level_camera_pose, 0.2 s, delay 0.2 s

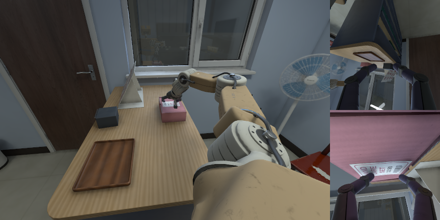R 36 397 789, -18 71 69, -98 -13 -12, 57, tips 0 -33 146, 0 40 146. L -496 359 69, 32 59 74, -95 16 27, 38, tips 0 27 146, 0 -27 147. Base. Head -60 30. Camera 1346, 0 51 86, 100 0 0
R509599447482571569402487488057t500500500i500500500 L376590267532559574405516527038t500500500i500500500 B500500500 E500500

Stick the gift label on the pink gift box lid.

R509601447482571568402486488064t500489501i500497500 L376590268532559574405516527038t500499499i500500499 E501500
